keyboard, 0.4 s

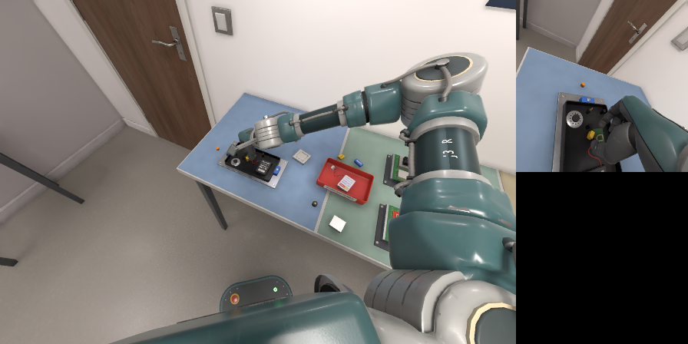R -38 539 437, -1 100 4, -51 -4 86, 13, tips 15 26 125, 15 66 126, 6 44 74, -10 40 66, -22 39 60. Base. Head -11 57. Camera 586, 0 84 55, 100 0 0

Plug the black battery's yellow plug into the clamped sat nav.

> a2 f11 s2 x2 thumb 0 1 -1 index 0 0 1
